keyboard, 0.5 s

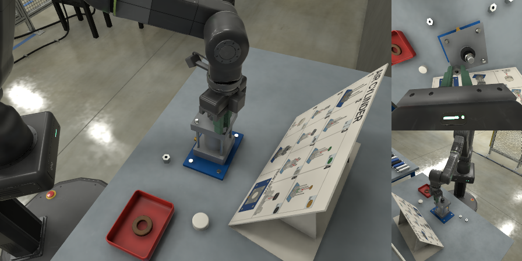R 41 500 448, 0 100 0, 62 0 78, 18. Base. Camera 660, -3 76 65, 100 4 0

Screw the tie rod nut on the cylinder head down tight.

> f1 e62 x18
